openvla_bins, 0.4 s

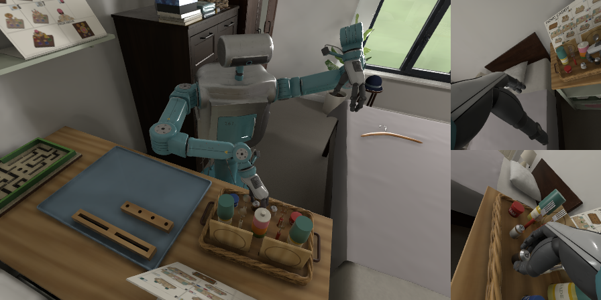R 120 208 853, -4 75 66, 57 56 -61, 29, tips 16 25 124, 21 68 125, 4 69 125. L 442 -186 822, -4 75 66, -23 -65 72, 96, tips 15 12 123, 21 -106 124, 4 -106 125. Base. Camera 778, 4 -75 -66

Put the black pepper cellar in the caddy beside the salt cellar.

128 120 121 128 128 128 102 128 128 128 128 129 128 128 128 128 128 128 128 128 128 128 255 128 128 128 128 128 128 128 128 128 128 128 128
